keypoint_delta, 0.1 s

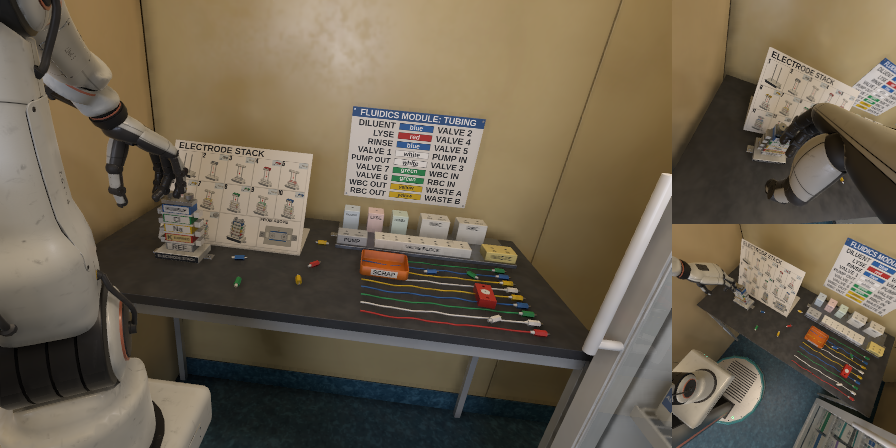R -424 300 788, -11 99 1, 44 4 90, 62, tips 21 21 177, 30 114 178, 6 94 178, -18 132 173, -39 128 154. Base. Camera 500, 3 39 92, 100 -9 0

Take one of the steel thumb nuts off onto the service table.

R510488516515502509495499489t500509500i500488500m500500500r500489500l500490500 B500500500
